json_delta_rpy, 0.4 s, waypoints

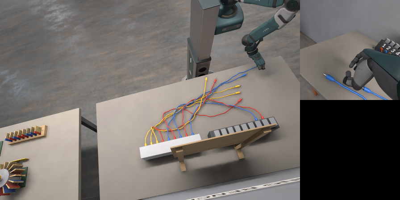R 258 -268 878, 31 5 -95, 16 -99 0, 6, tips 17 32 107, 18 62 108, 7 43 74. Base. Camera -444 -909 2004, -9 45 -89, 97 -16 -18

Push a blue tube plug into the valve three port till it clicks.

{"arm": {"position": {"x": 8.4, "y": 13.2, "z": -15.6}, "rotation": {"roll": 0.2, "pitch": -2.0, "yaw": 0.0}, "thumb": {"thumb_x": 0.2, "thumb_y": -0.2, "thumb_z": 0.3}, "index": {"index_x": -0.1, "index_y": -0.2, "index_z": 0.0}, "middle": {"middle_x": 0.0, "middle_y": 0.3, "middle_z": -0.6}}}
